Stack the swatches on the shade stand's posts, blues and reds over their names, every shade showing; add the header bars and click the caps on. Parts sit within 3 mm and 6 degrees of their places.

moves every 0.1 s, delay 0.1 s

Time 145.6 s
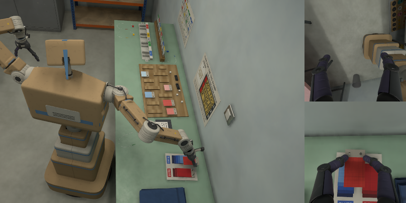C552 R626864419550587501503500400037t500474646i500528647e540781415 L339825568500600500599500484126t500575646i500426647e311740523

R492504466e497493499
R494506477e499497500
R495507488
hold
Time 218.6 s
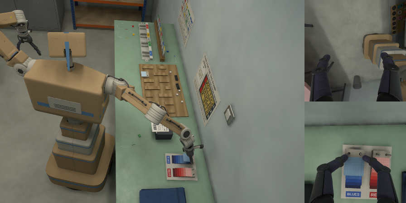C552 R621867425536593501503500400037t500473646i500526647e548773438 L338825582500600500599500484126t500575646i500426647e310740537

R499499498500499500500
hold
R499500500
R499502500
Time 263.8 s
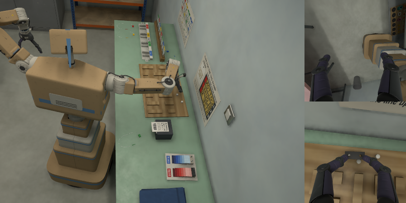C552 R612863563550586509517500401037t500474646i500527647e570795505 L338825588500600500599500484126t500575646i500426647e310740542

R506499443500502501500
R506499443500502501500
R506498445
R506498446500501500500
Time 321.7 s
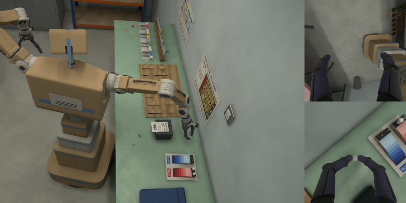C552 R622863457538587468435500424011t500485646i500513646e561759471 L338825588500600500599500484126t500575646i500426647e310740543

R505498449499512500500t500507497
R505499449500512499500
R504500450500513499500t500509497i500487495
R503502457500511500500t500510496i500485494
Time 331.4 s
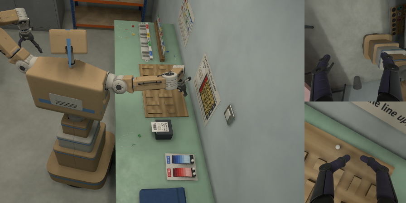C552 R616864557532593518555498416025t500479646i500521646e569773502 L338825588500600500599500483126t500575646i500426647e310740543

R495515530501488501500
R497515517502491501500
R499511507502493500500
R499505501
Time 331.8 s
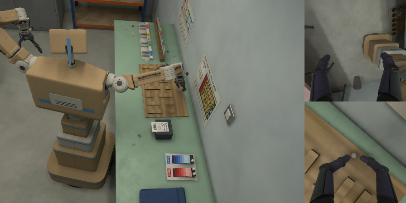C552 R615869571526594523568499427025t500479646i500521646e567775516 L338825589500600500599500483126t500575646i500426647e310740542

R499501499
hold
R499498499500500500500
hold
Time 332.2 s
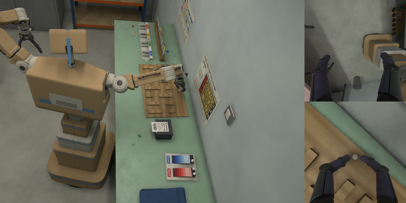C552 R615872572525593526571500430025t500479646i500521646e567776516 L338825588500600500599500484126t500575646i500426647e310740542

hold
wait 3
R499505500
R499512500
R499512499
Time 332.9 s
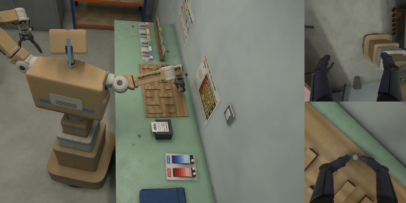C552 R615874572525593525572500430025t500479646i500521646e567777517 L338825588500600500599500484126t500575646i500426647e310740542

R499508498
R499503498
Rt500500501
Rt500501500i500497499
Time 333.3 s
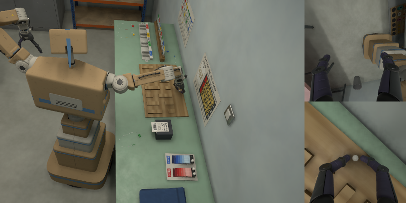C552 R615877572525593526571500430025t500479645i500520646e567779518 L338825588500600500599500484126t500575646i500426647e310740542

Rt500505499i500492498
Rt500506498i500490497
Rt500511497i500485495
Rt500513495i500482493
Rt500510497i500486495
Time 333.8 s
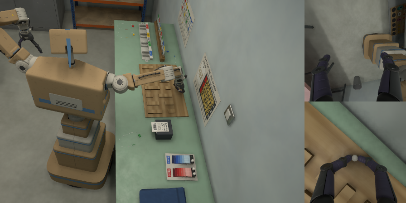C552 R615878572525593526572500430012t500484644i500513644e567779518 L338825588500600500599500484126t500575646i500426647e310740543

Rt500510496
R499498499t500507498i500491497
Rt500507497i500490496
Rt500503499i500496499
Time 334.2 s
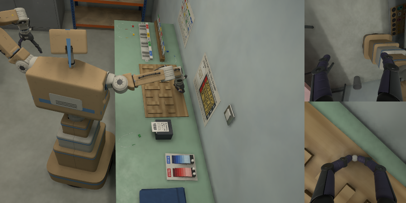C552 R615878572525593525571500430011t500485645i500512645e567779518 L338825588500600500599500484126t500575646i500426647e310740542

R499492499
R499484499
R500475494500504500500t500505499i500493498
R501468486500509500500
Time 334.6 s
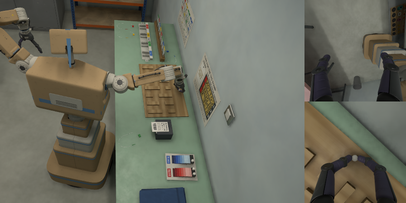C552 R614875572525593526572500430012t500484645i500513645e567777517 L338825588500600500599500484126t500575646i500426647e310740542

R503471472500513500500t500506498i500492497
R505479457500516500500t500508497i500489496
R505488451500517500500t500509496i500487494
R504495451499516500500t500511496i500485493e505505462
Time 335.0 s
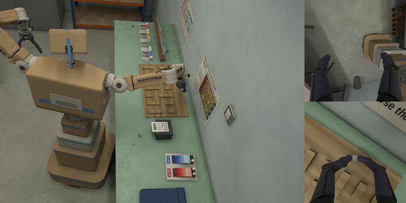C552 R616864561530593521558500419011t500485645i500513645e569772504 L338825588500600500599500483126t500575646i500426647e310740543

R503499453499515500500t500512495i500483492e500494472
R504499449499517500500t500513495i500482492e496483476
R504498445499518500500t500511495i500484493e493476480
R504499443499518500500t500512495i500482492e492476483
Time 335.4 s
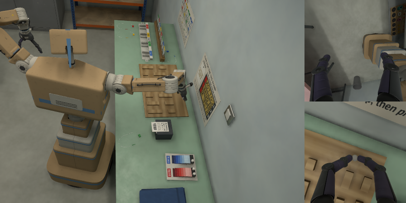C552 R617863540534593514537501407010t500485645i500512645e569770489 L338825588500600500599500484126t500575646i500426647e310740543

R505499443499518500500
R505499445500518500500
R505499446500517500500t500511496i500484493
R506498446499517501500t500507497i500490496
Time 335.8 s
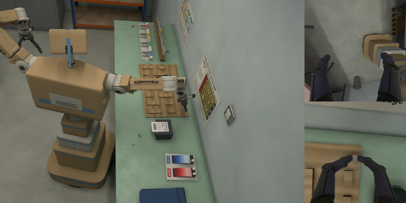C552 R618863516536593504510500401010t500485645i500512645e565761482 L338825588500600500599500484126t500575646i500426647e310740543

R506498446499518501500t500504499i500494498
R505498446500517500500
R506498445500517499500
R505498446499518500500t500506498i500492498
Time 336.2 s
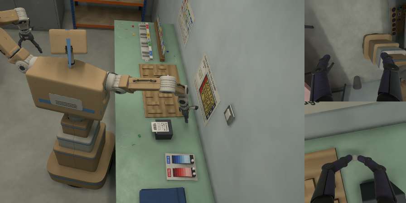C552 R620863492535593495485500401012t500485646i500513645e562757476 L338825588500600500599500484126t500575646i500426647e310740543

R505498446499518500500
R506498445500517500500
R506498445500517500500e498506486
R506498446499518500500
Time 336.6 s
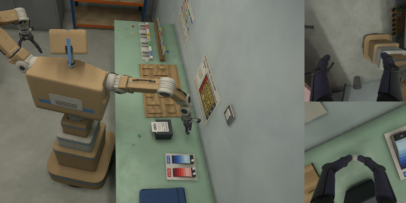C552 R621863468533593486459500409012t500485646i500513646e560757471 L338825588500600500599500484126t500575646i500426647e310740543

R505499446499518500500
R505499447500517500500
R505500450500516499500t500507498i500490496
R504502459499513499500t500509497i500488495
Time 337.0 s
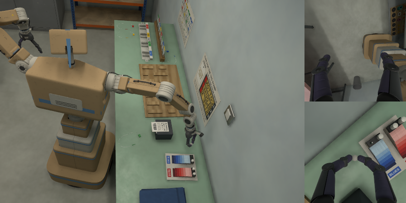C552 R623863444527594478437500423012t500485646i500513646e560762466 L338825588500600500599500484126t500575646i500426647e310740543

R503505469499510500500t500510496i500486493
R502507480499508500500t500511495i500483492
R501506490500505499500i500484493
R500502496t500509497i500487495
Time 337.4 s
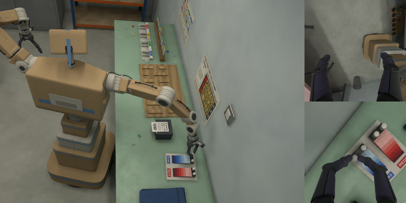C552 R624866431523594473425500434011t500485646i500512645e562769465 L338825588500600500599500484126t500575646i500426647e310740543

R499499498t500506498i500492497
hold
hold
hold
